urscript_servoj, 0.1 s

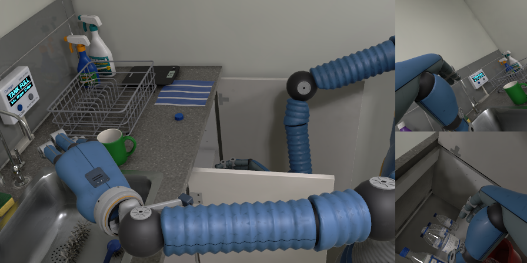R joints 81 -11 20 85 23 104 72, 744 -77 605, 94 34 1, 34 -94 0, 100, tips 26 12 198, 37 138 200, 7 138 200, -22 139 194. L joints 111 49 65 38 6 -53 -81, 941 527 1115, 58 -47 -67, -52 42 -74, 154, tips 26 17 196, 37 -167 198, 7 -168 200, -22 -169 194. Torso joints 71. Camera 489 1186 1719, 21 -80 -56, -98 -19 -10
servoj([1.4142, -0.1922, 0.3535, 1.4786, 0.4044, 1.8107, 1.2647]) # right
rq_move(89) # right
set_thumb([0.026, 0.012, 0.198]) # right
set_index([0.037, 0.138, 0.200]) # right
set_middle([0.007, 0.138, 0.200]) # right
set_ring([-0.022, 0.139, 0.194]) # right
servoj([1.9289, 0.8539, 1.1294, 0.6614, 0.1041, -0.9276, -1.4079]) # left
rq_move(0) # left
set_thumb([0.026, 0.017, 0.196]) # left
set_index([0.037, -0.167, 0.198]) # left
set_middle([0.007, -0.168, 0.200]) # left
set_ring([-0.022, -0.169, 0.194]) # left
set_torso([0.071])

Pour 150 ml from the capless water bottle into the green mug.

servoj([1.4000, -0.1961, 0.3508, 1.3668, 0.3984, 1.7108, 1.2205]) # right
set_middle([0.007, 0.137, 0.200]) # right
servoj([1.9311, 0.8586, 1.1290, 0.6707, 0.1035, -0.9240, -1.4083]) # left
